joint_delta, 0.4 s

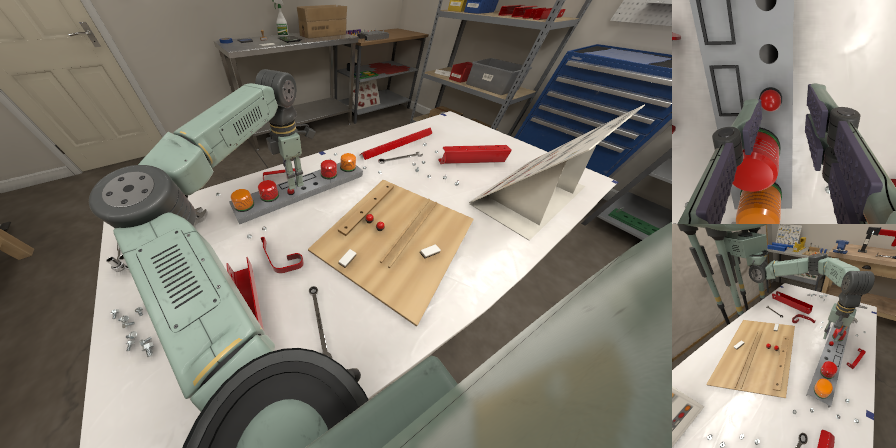R joints -20 103 84 76 79 98 31, 787 -195 90, -1 0 -100, -100 -3 1, 37. Torso joints 577. Base. Head -29 48. Camera 225 -38 506, 59 -32 -74, -48 -88 0

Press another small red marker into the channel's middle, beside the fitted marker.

R507513475629474497443500 B500500500 E500500
